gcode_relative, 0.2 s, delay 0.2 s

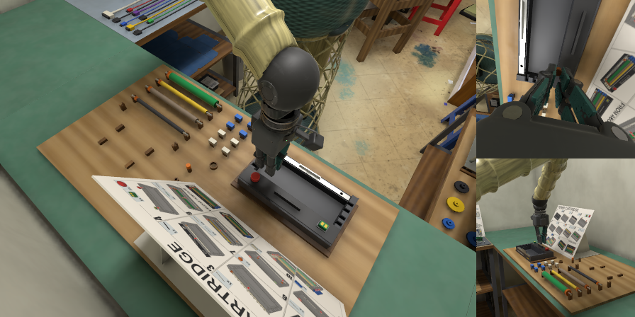R 710 212 116, 0 0 -100, 98 -22 0, 11. Camera 986 290 585, -45 -26 -85, -51 86 1

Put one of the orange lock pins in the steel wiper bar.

G91 G1 X-15.4 Y43.4 Z-3.7 A-0.2 B-0.1 C1.3 S0.0
